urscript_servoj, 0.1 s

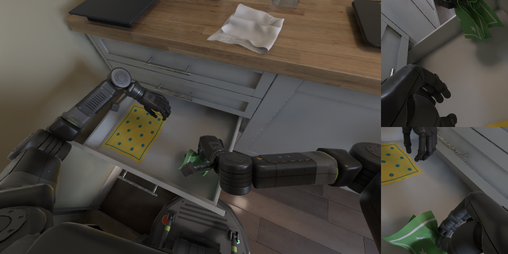R joints 76 23 -96 131 19 -81 95, 362 56 639, -8 25 -96, 95 32 1, 1, tips 12 35 125, 18 50 125, 4 51 126, -12 48 122, -28 49 109. L joints 52 52 -38 88 95 -80 -71, 502 274 612, -1 0 -100, 0 100 0, 26, tips 15 -26 124, 21 -67 126, 4 -67 125, -13 -68 122, -27 -70 109. Torso joints 110. Base. Head 14 46. Camera 210 21 1154, 44 17 -88, 23 -97 -7
servoj([1.3265, 0.4072, -1.6787, 2.2809, 0.3309, -1.4109, 1.6647]) # right
rq_move(253) # right
set_thumb([0.012, 0.035, 0.125]) # right
set_index([0.018, 0.050, 0.125]) # right
set_middle([0.004, 0.051, 0.126]) # right
set_ring([-0.012, 0.048, 0.122]) # right
set_little([-0.028, 0.049, 0.109]) # right
servoj([0.9142, 0.8992, -0.6694, 1.5412, 1.6500, -1.3939, -1.2413]) # left
rq_move(185) # left
set_thumb([0.015, -0.026, 0.124]) # left
set_index([0.021, -0.067, 0.126]) # left
set_middle([0.004, -0.067, 0.125]) # left
set_ring([-0.013, -0.068, 0.122]) # left
set_little([-0.027, -0.070, 0.109]) # left
set_torso([0.110])
set_base([0.000, 0.000, 0.0000])
set_head([0.2445, 0.8039])

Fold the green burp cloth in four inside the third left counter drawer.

servoj([1.2667, 0.3756, -1.6793, 2.3094, 0.2504, -1.5224, 1.7774]) # right
rq_move(255) # right
set_thumb([0.018, 0.060, 0.115]) # right
set_index([0.020, 0.036, 0.119]) # right
set_middle([0.004, 0.044, 0.122]) # right
servoj([0.9147, 0.9001, -0.6690, 1.5428, 1.6502, -1.3942, -1.2401]) # left
rq_move(186) # left
set_index([0.021, -0.068, 0.125]) # left
set_middle([0.004, -0.068, 0.125]) # left
set_base([0.000, 0.000, 0.0001])
